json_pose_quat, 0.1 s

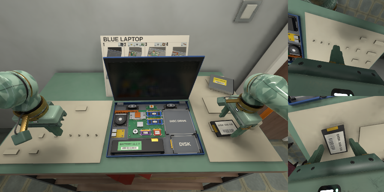R 412 -351 48, 0 0 -100, 100 8 0, 82. L 360 294 103, 0 0 -100, -1 100 0, 0. Base. Head -1 47. Camera 151 -1 509, 68 -1 -73, -1 -100 0
{"right": {"position": [0.412, -0.351, 0.048], "rotation": [0.000, -0.680, -0.733, -0.001], "gripper": 0.082}, "left": {"position": [0.360, 0.294, 0.103], "rotation": [0.001, -0.007, 1.000, 0.002], "gripper": 0.000}, "base": [0.000, 0.000, 0.000], "head": [-0.014, 0.825]}

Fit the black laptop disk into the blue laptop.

{"right": {"position": [0.413, -0.352, 0.045]}, "head": [-0.016, 0.826]}
